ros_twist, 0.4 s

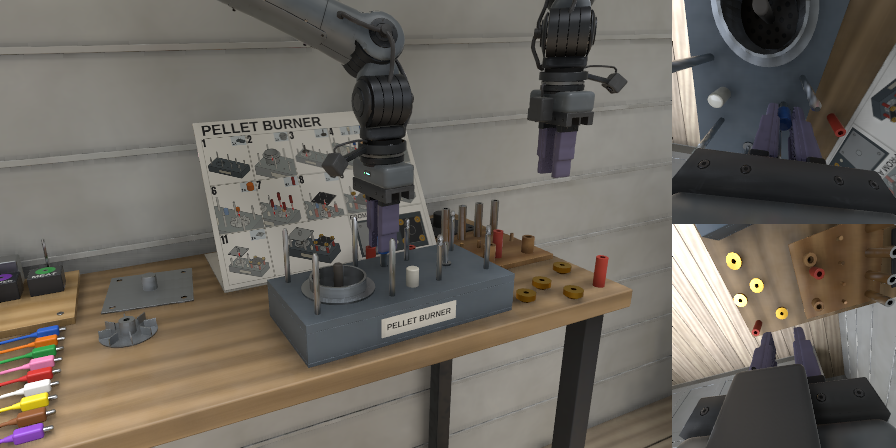R 259 -342 187, 0 0 -100, 99 -12 0, 25. L 289 -41 102, 0 -1 -100, 100 6 0, 17. Base. Camera -367 312 373, 88 -37 -31, -40 -92 -3

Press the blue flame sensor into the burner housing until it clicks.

right_twist: {linear: {x: 0.000, y: 0.000, z: 0.000}, angular: {x: 0.00, y: 0.00, z: 0.00}}
right_gripper: {position: 0.025}
left_twist: {linear: {x: 0.000, y: 0.000, z: -0.053}, angular: {x: 0.00, y: 0.00, z: 0.00}}
left_gripper: {position: 0.009}
cmd_vel: {linear: {x: 0.000, y: 0.000}, angular: {z: 0.000}}
